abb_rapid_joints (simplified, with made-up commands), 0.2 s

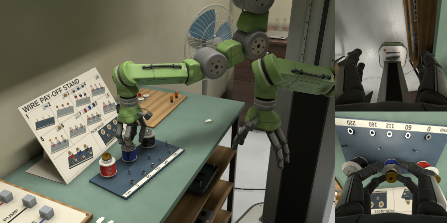R joints 25 -1 61 38 42 -121 5, 505 -397 95, 0 0 -100, 98 20 0, 35, tips 18 -25 146, 18 26 146, -18 20 145, -18 -20 145. L joints -28 -42 96 53 128 137 -114, 388 35 171, 0 0 -100, 0 -100 0, 126, tips 18 74 147, 18 -74 147, -18 -74 147, -18 74 147. Torso joints 754. Base. Camera 1205 430 748, -65 -61 -45, -67 74 -3
T_ROB_R: MoveAbsJ [25.1,-1.0,61.4,37.7,41.6,-121.4,4.9], v10, fine, tool0;
T_ROB_R: g_MoveTo 35.1;
T_ROB_R: Set_thumb [18.2,-25.4,146.4];
T_ROB_R: Set_index [18.4,25.7,146.1];
T_ROB_R: Set_middle [-18.4,20.0,145.4];
T_ROB_R: Set_ring [-18.4,-19.6,145.0];
T_ROB_L: MoveAbsJ [-27.9,-42.2,96.2,53.3,128.2,137.1,-113.9], v10, fine, tool0;
T_ROB_L: g_MoveTo 126.1;
T_ROB_L: Set_thumb [18.4,74.0,146.6];
T_ROB_L: Set_index [18.4,-74.1,146.5];
T_ROB_L: Set_middle [-18.4,-74.1,146.5];
T_ROB_L: Set_ring [-18.4,74.1,146.5];
Set_torso [754.4];
Set_base [0.0,0.0,0.0];

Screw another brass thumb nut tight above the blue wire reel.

T_ROB_R: MoveAbsJ [24.9,-0.7,63.1,34.5,40.2,-119.1,21.8], v80, fine, tool0;
T_ROB_R: g_MoveTo 35.3;
T_ROB_R: Set_thumb [18.2,-25.3,146.4];
T_ROB_R: Set_index [18.4,26.2,146.2];
T_ROB_R: Set_middle [-18.4,2.7,139.2];
T_ROB_R: Set_ring [-18.4,-3.4,138.8];
T_ROB_L: MoveAbsJ [-27.9,-42.2,96.2,53.4,128.1,137.1,-113.9], v10, fine, tool0;
